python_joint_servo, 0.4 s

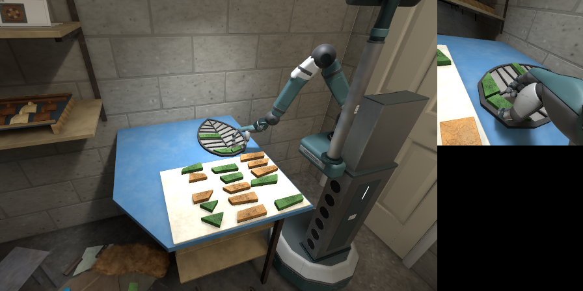R joints -59 28 130 -27 35, 303 463 48, -15 41 -90, 85 52 10, 40, tips 15 19 124, 21 74 125, 4 74 126. Torso joints 567. Base. Camera -640 916 711, 79 -28 -54, -32 -95 2
arm.servo_j([-1.027, 0.486, 2.273, -0.470, 0.609])
arm.gripper.move(0.040)
arm.move_thumb(0.015, 0.019, 0.124)
arm.move_index(0.021, 0.074, 0.125)
arm.move_middle(0.004, 0.074, 0.126)
torso.move(0.567)
base.move(0.000, 0.000, 0.000)

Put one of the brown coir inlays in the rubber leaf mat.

arm.servo_j([-1.026, 0.440, 2.278, -0.428, 0.608])
arm.gripper.move(0.039)
